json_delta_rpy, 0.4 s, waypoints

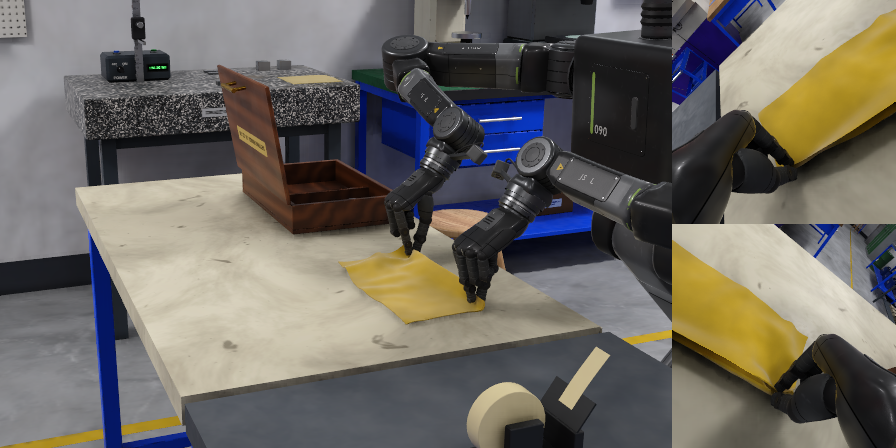R 408 -115 23, -1 7 -100, 100 0 -1, 0, tips 14 38 125, 16 52 126, 7 45 63, -10 43 56, -22 42 51. L 412 125 21, -2 0 -100, -100 0 2, 0, tips 15 -40 126, 17 -53 126, 7 -45 63, -10 -43 56, -22 -42 51. Base. Camera 1103 1321 535, -34 -90 -28, -93 36 0

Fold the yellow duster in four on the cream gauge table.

{"right": {"position": {"x": -0.3, "y": 0.4, "z": 2.0}, "rotation": {"roll": 0.0, "pitch": 0.1, "yaw": 0.1}, "grip": 0.04, "thumb": {"thumb_x": 1.0, "thumb_y": -11.4, "thumb_z": -0.5}, "index": {"index_x": -0.5, "index_y": 14.2, "index_z": 0.6}, "middle": {"middle_x": 0.0, "middle_y": -1.0, "middle_z": 7.1}, "ring": {"ring_x": 0.0, "ring_y": -1.5, "ring_z": 6.1}, "little": {"little_x": 1.0, "little_y": -1.5, "little_z": 5.0}}, "left": {"position": {"x": -0.3, "y": 0.7, "z": 2.7}, "rotation": {"roll": 0.1, "pitch": 0.1, "yaw": 0.0}, "grip": 0.01, "thumb": {"thumb_x": -0.1, "thumb_y": 11.6, "thumb_z": -0.5}, "index": {"index_x": -1.7, "index_y": -12.5, "index_z": 0.5}, "middle": {"middle_x": 0.0, "middle_y": 0.5, "middle_z": 5.5}, "ring": {"ring_x": 0.0, "ring_y": 1.5, "ring_z": 4.1}, "little": {"little_x": 1.0, "little_y": 1.5, "little_z": 3.6}}}
